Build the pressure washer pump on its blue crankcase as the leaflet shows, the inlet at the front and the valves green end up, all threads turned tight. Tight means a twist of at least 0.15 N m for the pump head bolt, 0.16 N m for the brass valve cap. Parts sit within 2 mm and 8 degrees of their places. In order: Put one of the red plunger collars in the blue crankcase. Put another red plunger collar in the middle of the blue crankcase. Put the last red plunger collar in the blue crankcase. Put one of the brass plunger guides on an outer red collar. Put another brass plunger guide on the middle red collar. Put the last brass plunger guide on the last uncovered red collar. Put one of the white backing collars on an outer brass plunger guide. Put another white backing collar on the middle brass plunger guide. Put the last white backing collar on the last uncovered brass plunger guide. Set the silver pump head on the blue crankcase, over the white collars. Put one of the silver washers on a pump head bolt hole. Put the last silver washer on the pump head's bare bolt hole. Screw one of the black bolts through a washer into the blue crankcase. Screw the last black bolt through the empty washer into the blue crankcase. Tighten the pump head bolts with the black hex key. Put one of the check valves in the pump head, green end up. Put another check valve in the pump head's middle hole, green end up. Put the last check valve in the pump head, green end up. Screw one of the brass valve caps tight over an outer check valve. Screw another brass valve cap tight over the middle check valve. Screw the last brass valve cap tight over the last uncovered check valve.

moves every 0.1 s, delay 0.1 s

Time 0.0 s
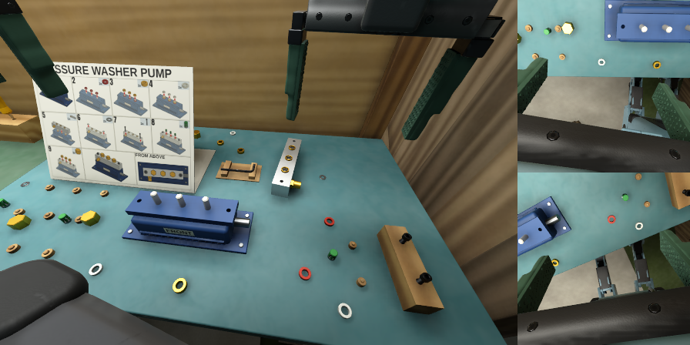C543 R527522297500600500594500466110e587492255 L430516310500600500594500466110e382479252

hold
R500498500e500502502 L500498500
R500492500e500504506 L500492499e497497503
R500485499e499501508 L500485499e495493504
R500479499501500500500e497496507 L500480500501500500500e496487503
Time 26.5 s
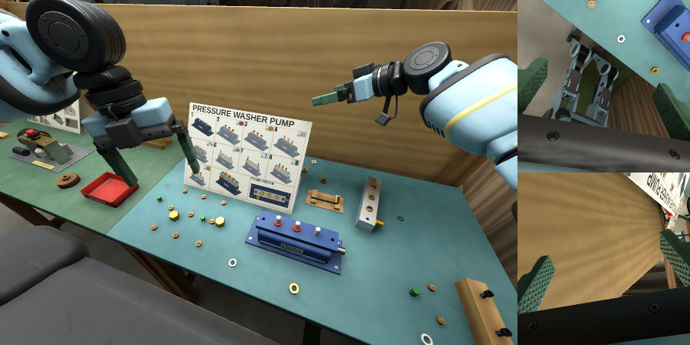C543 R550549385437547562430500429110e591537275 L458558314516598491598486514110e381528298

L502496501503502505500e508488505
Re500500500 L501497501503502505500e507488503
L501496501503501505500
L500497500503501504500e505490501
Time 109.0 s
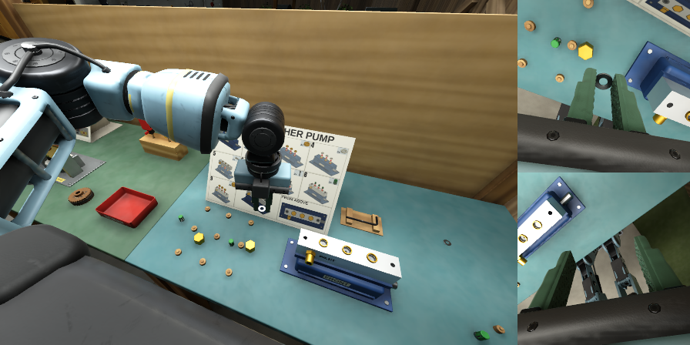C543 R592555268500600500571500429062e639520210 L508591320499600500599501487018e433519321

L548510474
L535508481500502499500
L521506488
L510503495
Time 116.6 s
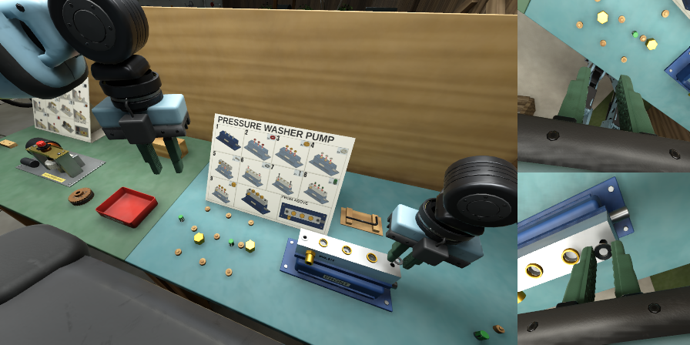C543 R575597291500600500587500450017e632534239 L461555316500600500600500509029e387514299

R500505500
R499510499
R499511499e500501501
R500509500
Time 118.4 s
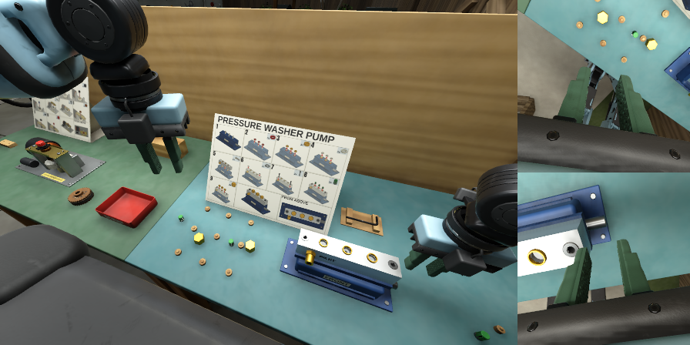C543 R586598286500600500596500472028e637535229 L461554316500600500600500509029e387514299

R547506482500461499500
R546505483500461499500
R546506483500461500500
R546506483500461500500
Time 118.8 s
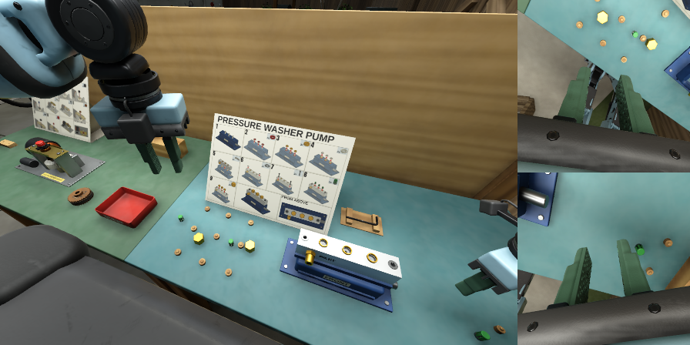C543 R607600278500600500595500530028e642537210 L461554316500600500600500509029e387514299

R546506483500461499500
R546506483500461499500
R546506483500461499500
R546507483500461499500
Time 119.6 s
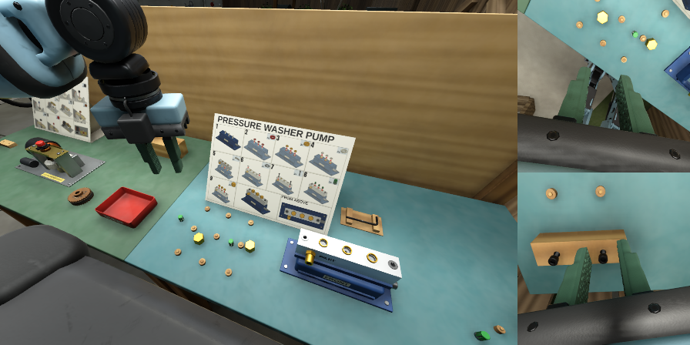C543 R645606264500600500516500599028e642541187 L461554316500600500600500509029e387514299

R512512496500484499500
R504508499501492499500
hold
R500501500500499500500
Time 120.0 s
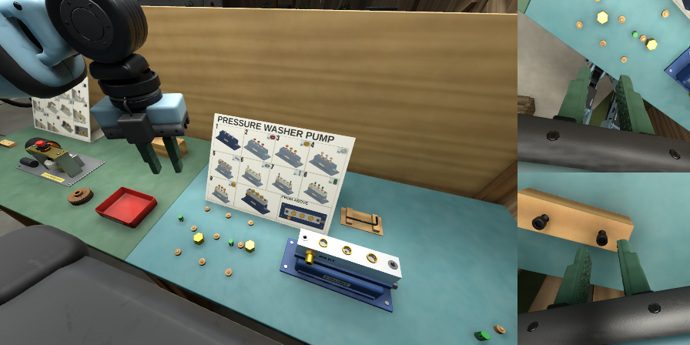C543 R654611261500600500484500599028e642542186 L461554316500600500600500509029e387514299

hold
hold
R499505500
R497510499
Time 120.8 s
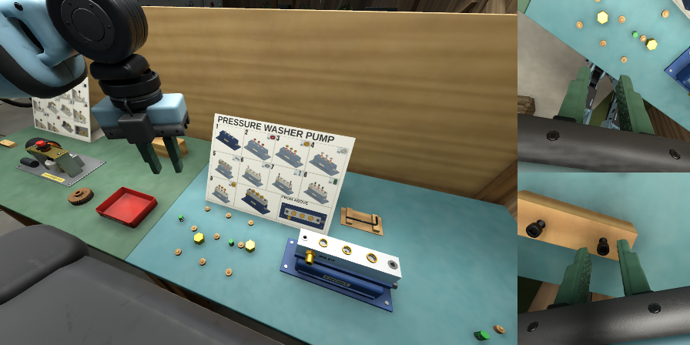C543 R654616261500600500482500598028e642542187 L461554316500600501600500509029e387514299

hold
hold
R500500500500500500472
hold
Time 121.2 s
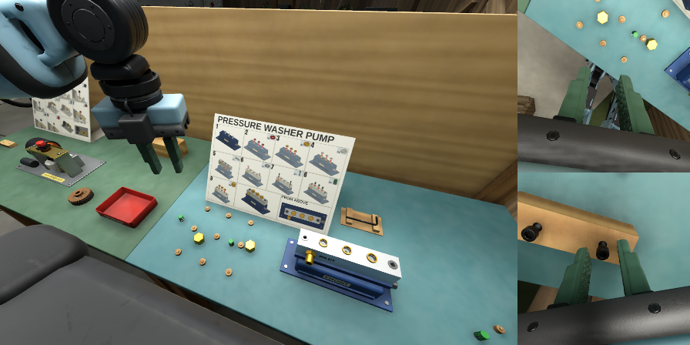C543 R654618261500600500482500598028e642542187 L461555316500600500600500509029e387514299

hold
hold
hold
hold
R500492499
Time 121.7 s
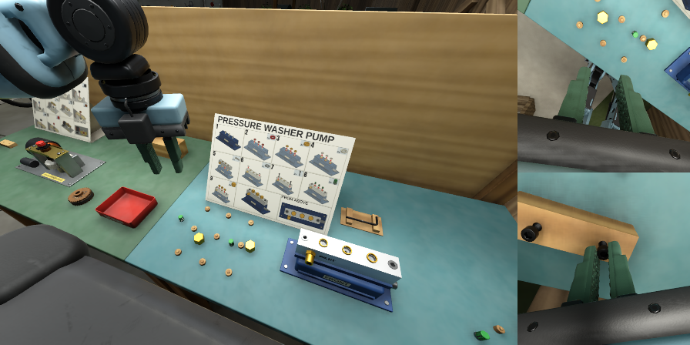C543 R654618261500600500482500598011e642542187 L461555316500600500600500509029e387514299

R500482499
R499472500
R497465501500499500500
R485459506500493499500
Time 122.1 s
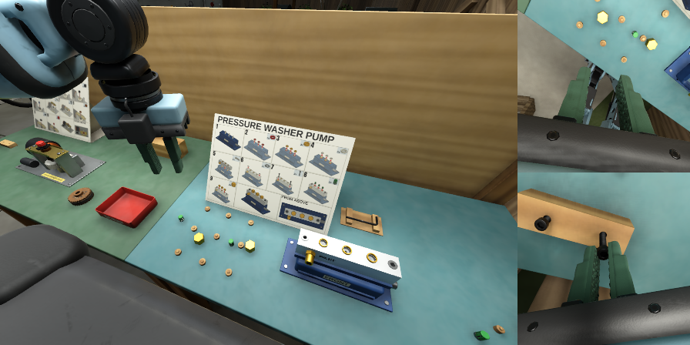C543 R653609261500600500482500598011e642541186 L461555316500600500600500509029e387514299

R471457511500485498500
R458464516500479498500
R449473519500475498500
R445479521501473498500e502489526
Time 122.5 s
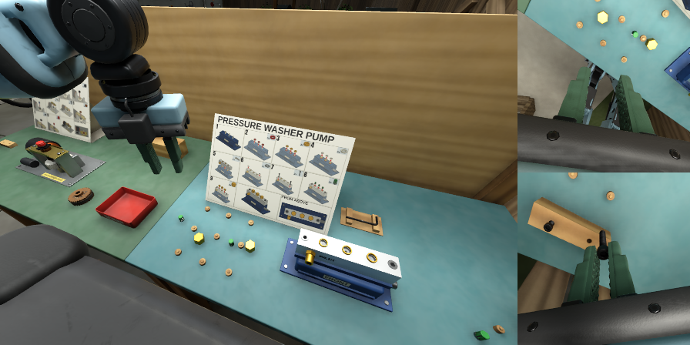C543 R639592266503600501458500591011e642539188 L461555316500600500600500509029e387514299

R443483522501471498500
R443484522501471499500
R442485522501471499500
R442485522501471500500e495486542
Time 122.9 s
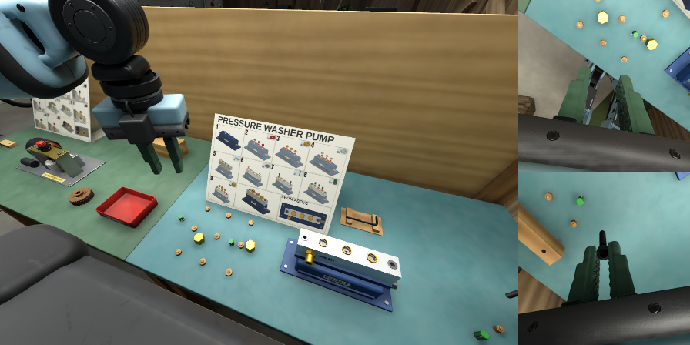C543 R614584276504600504423501564011e642534201 L461555316500600500600500509029e387514299

R442485522501471500500e491483545
R442485522501470500500e487484548
R441486522500470501500e483487550
R441488522499471501500e478489552
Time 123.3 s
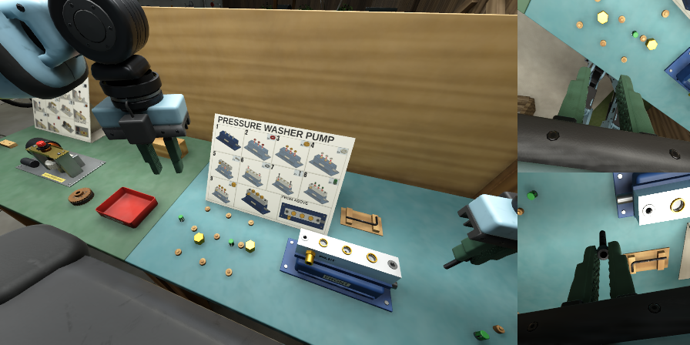C543 R588578286502600507403501523011e638528222 L461555316500600500600500509029e387514299

R441492522499471500500e473489552
R441498522499470500500e468491551
R440504521498470500500
R441510521498470500500
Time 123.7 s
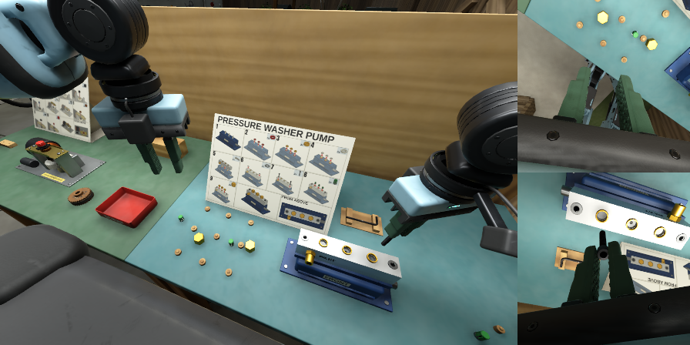C543 R561575296499600505403501477011e626523245 L461555316500600500600500509029e387514299

R444516521498471500500
R451517518498474499500e458507537
R458516515498478499500e462505529
R471512511499484499500
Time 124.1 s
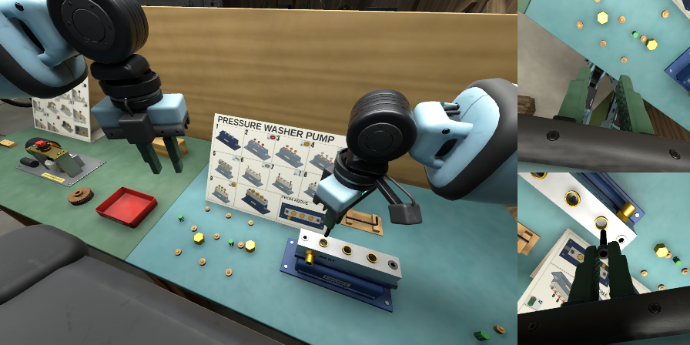C543 R540581303499600501418500443010e607525265 L461555316500600500600500509029e387514299

R483508507500490500500
R493502504
R498501501
R500500500500500500500
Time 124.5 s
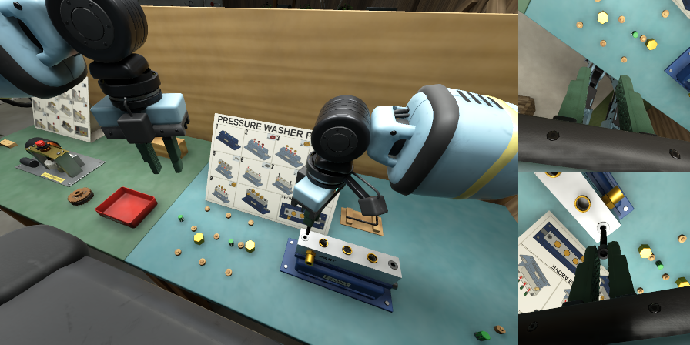C543 R531584307500600500429500430010e599527271 L461554316500600501600500509029e387514299

hold
R500501500
R500505501
R500510501
R500510501
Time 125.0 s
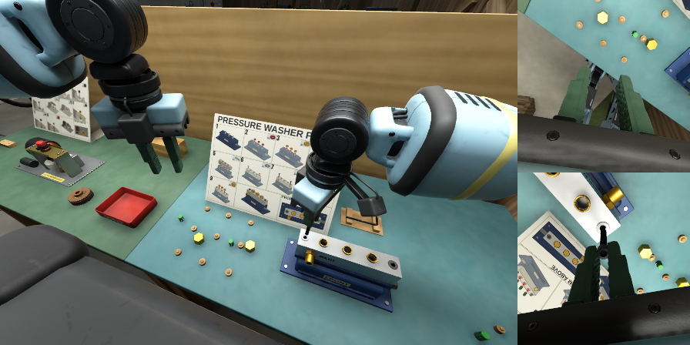C543 R530585307500600500429500429010e599528271 L461554316500600500600500509029e387514299

R500507501
R500505500
R500505500
R501505500
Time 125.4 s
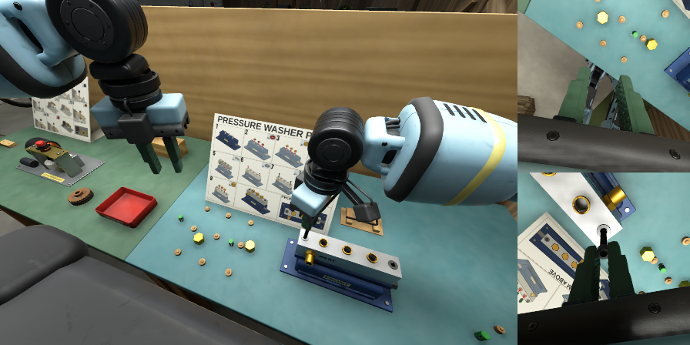C543 R530589307500600500429500429010e599530271 L461554316500600500600500509029e387514299

R501506500
R501510499
R500515499
R500517500
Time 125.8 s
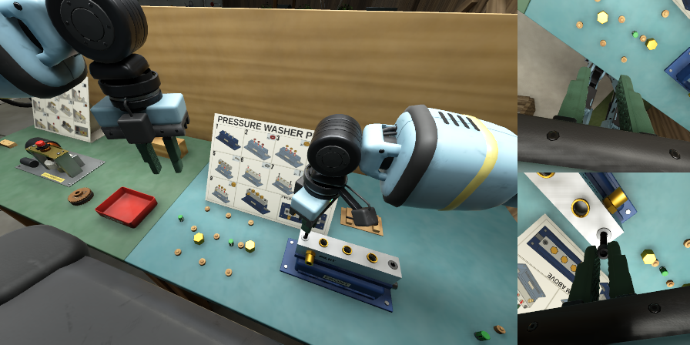C543 R531592307500600500429500429010e599532271 L461554316500600500600500509029e387514299

R500516500
R500512500e500503500
R500509500
R500506500
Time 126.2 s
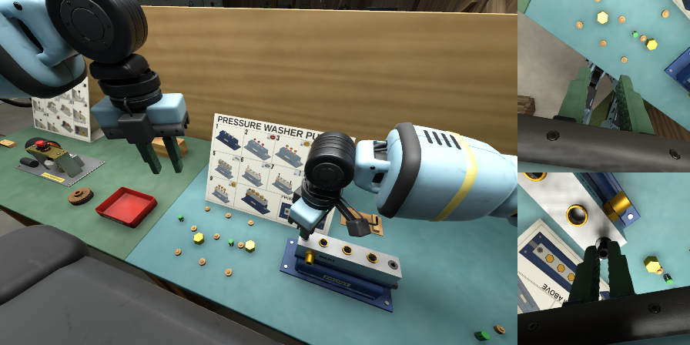C543 R531599307500600500429500429010e599535272 L461554316500600500600500509029e387514299

R500505500
hold
hold
R500503500500523500500
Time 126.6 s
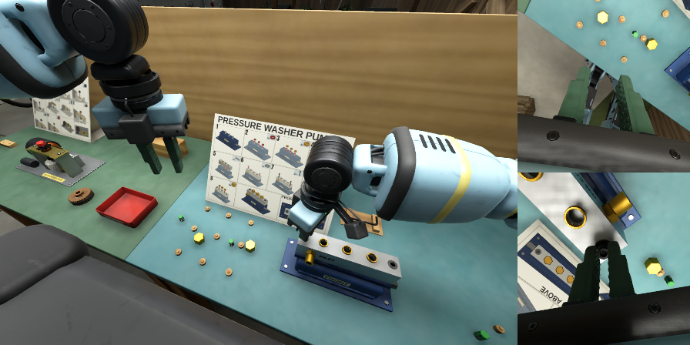C543 R531600307500600500429500429010e599536272 L461555316500600500600500509029e387514299

R500503500500545500500
R500503500500552500500e500499500
R500503500500553500500
R500503500500554500500
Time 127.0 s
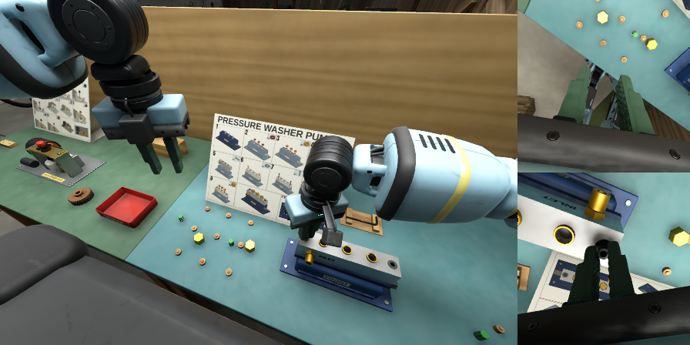C543 R531600307500600500403500475010e599536272 L461555316500600500600500509029e387514299

R500503500500553500500e500498500
R500503500500553500500
R500503500500553500500
R499503500500554500500e500499500
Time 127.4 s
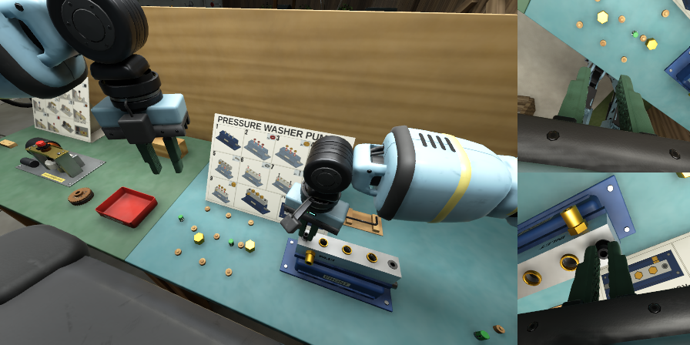C543 R531600307500600500421500561010e599535272 L461555316500600500600500509029e387514299

R499502500500554500500
R499502501500553501500
R499502501500553501500e500498500
R499502501500553500500
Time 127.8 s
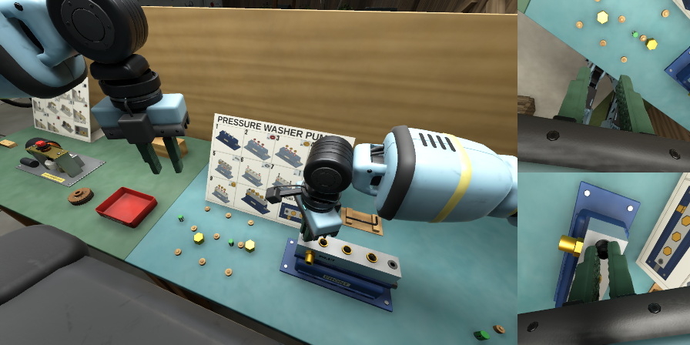C543 R531600307500600500479500598010e598534272 L461554316500600500600500509029e387514299

R499502501500553500500
R500502501500554501500e499499500
R500502501500554501500
R500502501500553500500
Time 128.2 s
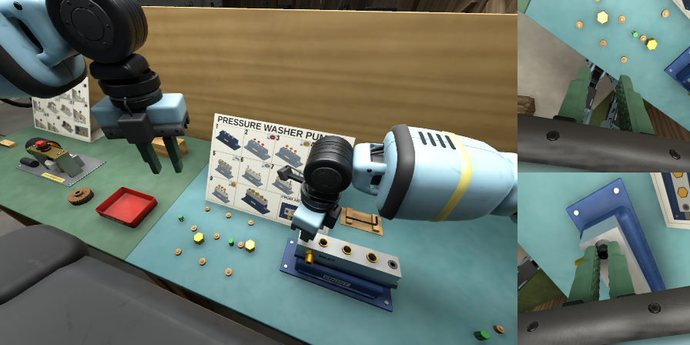C543 R531600307500600500564500576010e598533272 L461554316500600501600500509029e387514299

R500502501500553500500e499496500
R500502501501553500500
R500502501501553500500
R500501501500554500500e499497500
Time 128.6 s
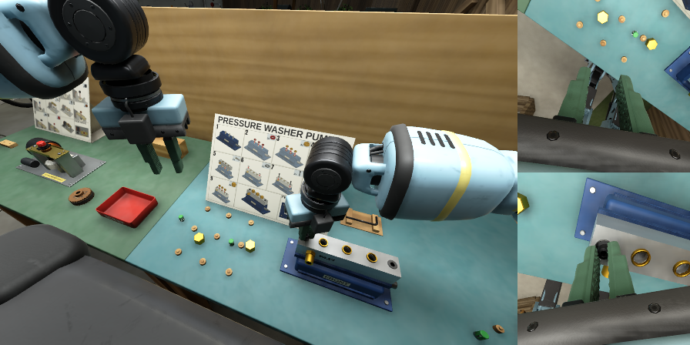C543 R531601307500600500600500507010e598532272 L461555316500600500600500509029e387514299

R500501501500554500500
R501501501500554500500
R501501501500553500500e500496500
R501501501500553500500
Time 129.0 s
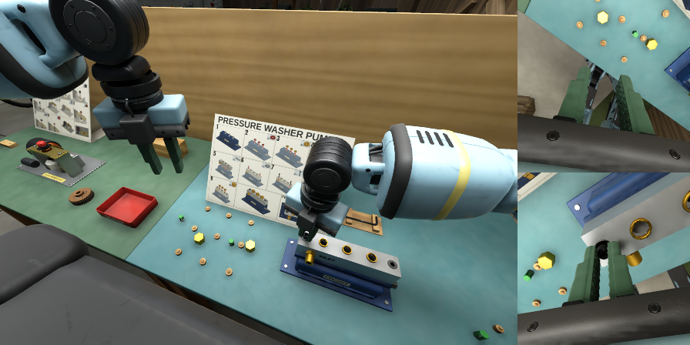C543 R531601307500600500574500432010e598531272 L461555316500600500600500509029e387514299

R501501501500553500500
R501501501500553500500e500495499
R501501500500550500510
R501501500500531500509
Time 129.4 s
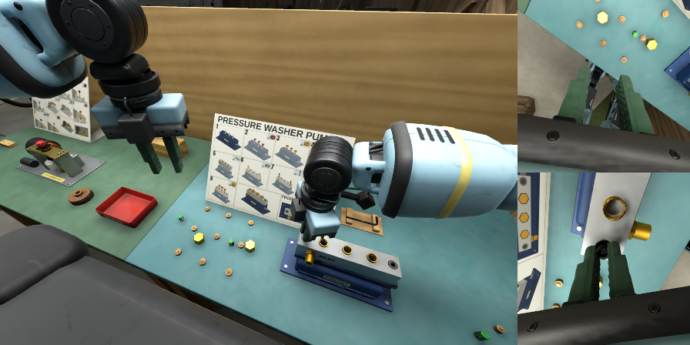C543 R531600307500600500513500401010e597529272 L461554316500600501600500509029e387514299

R500501500500511500500
hold
R500499500500496500500
R500500500500478500500
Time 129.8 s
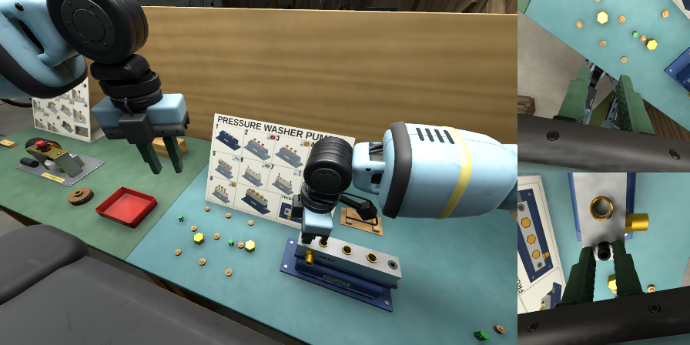C543 R531601307500600500484500401019e597528272 L461555316500600500600500509029e387514299

R500500500500459500500e500501500
R500500500500450500500
R500500500500449500500
R500501500500449500500e501503500
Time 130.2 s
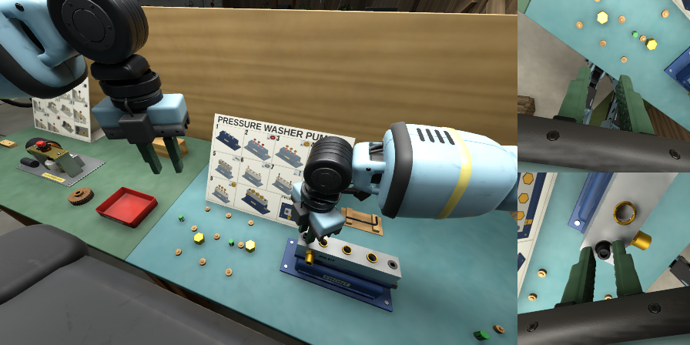C543 R531601307500600500536500407019e598529272 L461555316500600501600500509029e387514299

R500500501501449500500
R500500500500449500500
R500500500500449500500e501503500
R500500500500449500500
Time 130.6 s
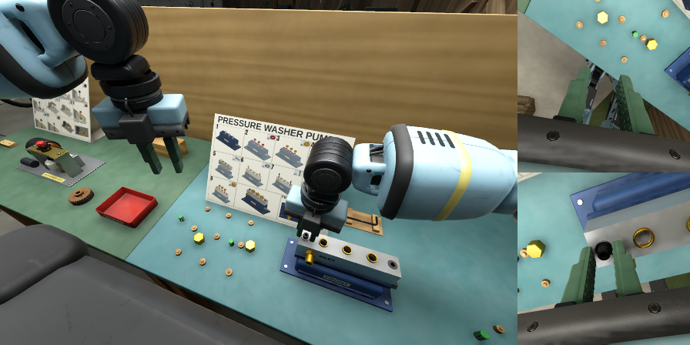C543 R531601307500600500591500459019e598531272 L461555316500600500600500509029e387514299

R500500500500449499500
R500500500500449500500e500502500
R500500500500449500500
R500500500500449500500
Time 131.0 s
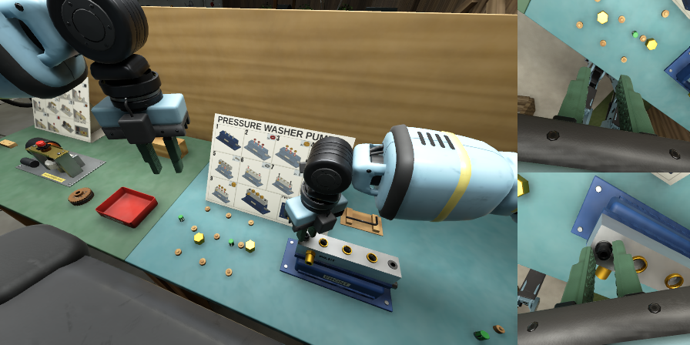C543 R531601307500600500590500544019e598533272 L461555316500600501600500509029e387514299

R500501500500449500500e501502500
R500500500500449500500
R500500500500449500500
R500500500500449500500e500501500
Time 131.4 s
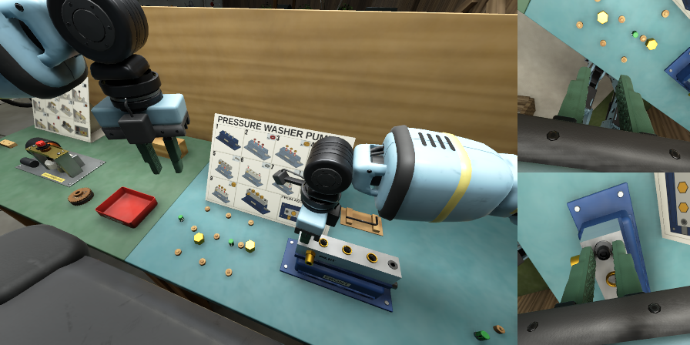C543 R531601307500600500541500591019e598533272 L461555316500600500600500509029e387514299

R500500500500449500500
R500500500501449500500
R500500500500449500500e500501500
R500500500500449500500
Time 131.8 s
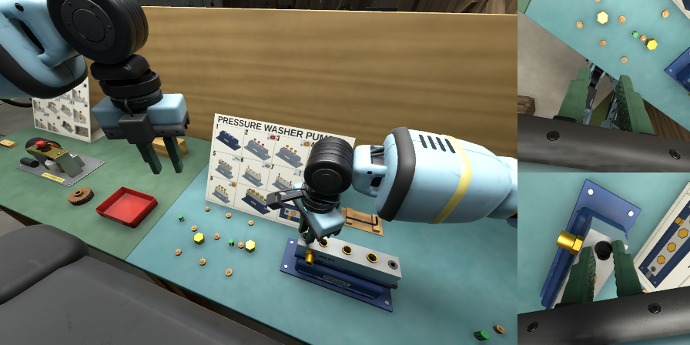C543 R531601307500600500465500594019e599535272 L461555316500600500600500509029e387514299

R500500500500449500500
R500500500500449500500e500501500
R500500501501449500500
R500500500501449500500
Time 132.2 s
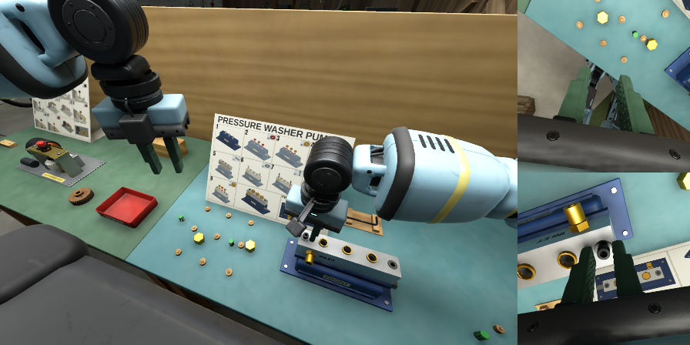C543 R531601307500600500406500533019e599536272 L461555316500600500600500509029e387514299

R500501500500452500500e500500500
R500500500500470500500
hold
hold
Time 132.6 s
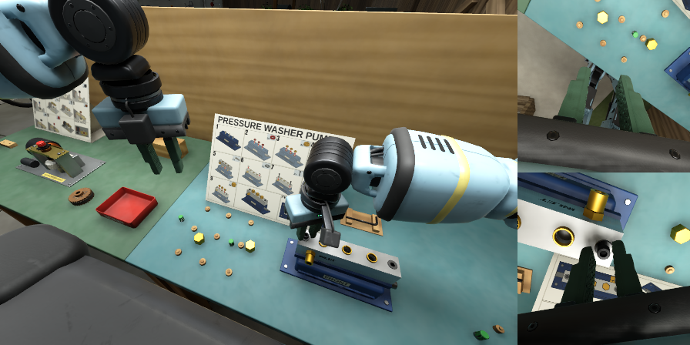C543 R531601307500600500402500479019e599536272 L461555316500600500600500509029e387514299

R500500500500500500481
hold
hold
hold
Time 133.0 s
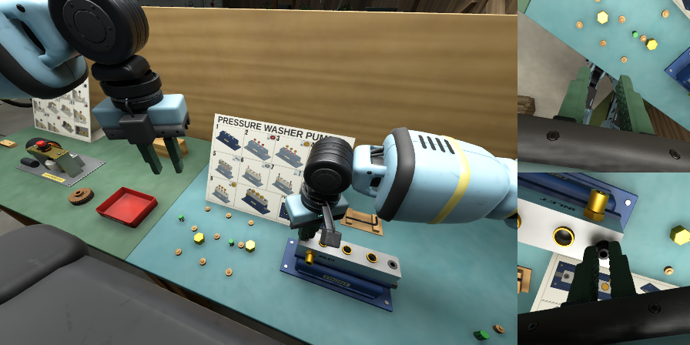C543 R531601307500600500403500477012e599536272 L461555316500600500600500509029e387514299

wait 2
R500500500500522500500
R500500500500544500500
R500500500500550500500e500498500
R500500500500551500500
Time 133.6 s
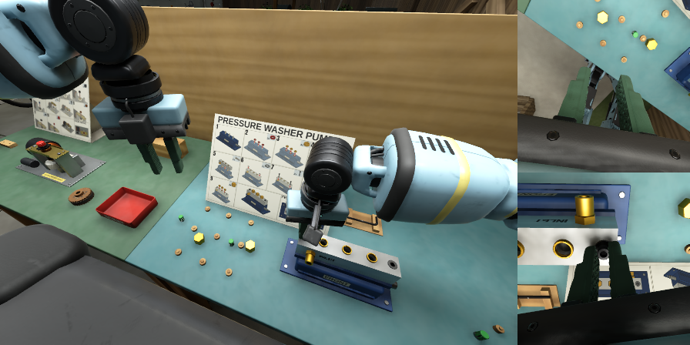C543 R531601307500600500401500510012e599536272 L461555316500600500600500509029e387514299

R500500500500551500500
R500500500500551500500e500497500
R500500500500551500500
R500500500500551500500
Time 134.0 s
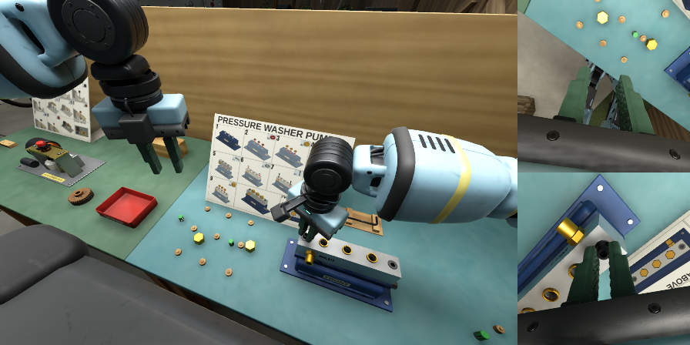C543 R531601307500600500445500583012e599535272 L461555316500600500600500509029e387514299

R500500500500550500500e500497500
R500500501500551500500
R500500501500551500500
R500500501500551501500e500497499
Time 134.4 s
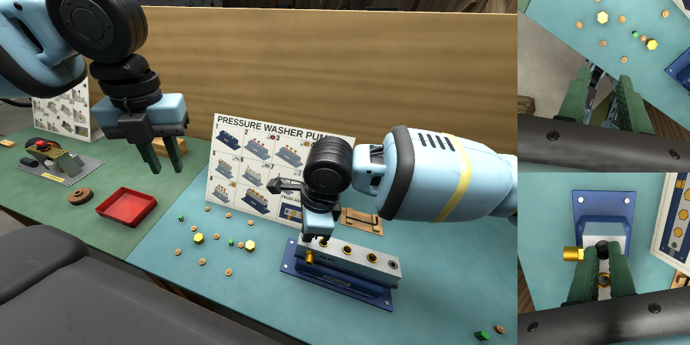C543 R531600307500600500519500598012e598534272 L461554316500600500600500509029e387514299

R500500501500551501500
R500500501500552500500
R500500501500552500500e499497501
R500500501500551500500
